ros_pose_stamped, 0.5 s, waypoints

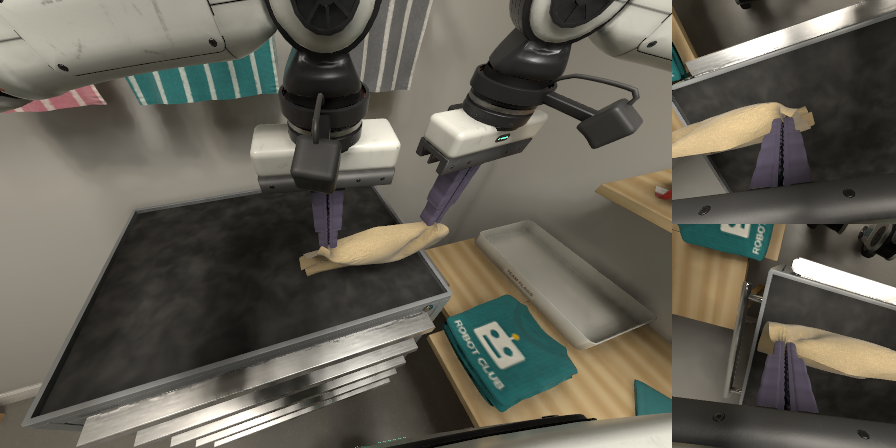R 395 -204 1124, 13 3 -99, -27 96 0, 2. L 369 -30 1125, 13 0 -99, 1 100 0, 2. Base. Head -8 45. Camera 150 -11 1373, 70 -10 -71, -14 -99 0
right_pose: {position: {x: 0.3949, y: -0.2042, z: 1.1242}, orientation: {x: -0.137, y: 0.988, z: 0.007, w: 0.065}}
right_gripper: {position: 0.0019}
left_pose: {position: {x: 0.3688, y: -0.0296, z: 1.1254}, orientation: {x: 0.005, y: 0.998, z: -0.001, w: 0.063}}
left_gripper: {position: 0.0020}
base: {forward: 0.0000, left: 0.0000, turn_left: 0.000}
head: {pan: -0.139, tilt: 0.787}

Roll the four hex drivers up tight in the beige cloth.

right_pose: {position: {x: 0.3771, y: -0.2068, z: 1.1141}, orientation: {x: -0.132, y: 0.990, z: 0.007, w: 0.046}}
right_gripper: {position: 0.0028}
left_pose: {position: {x: 0.3503, y: -0.0332, z: 1.1156}, orientation: {x: -0.001, y: 0.999, z: 0.001, w: 0.046}}
left_gripper: {position: 0.0029}
base: {forward: 0.0002, left: 0.0000, turn_left: 0.000}
head: {pan: -0.139, tilt: 0.784}
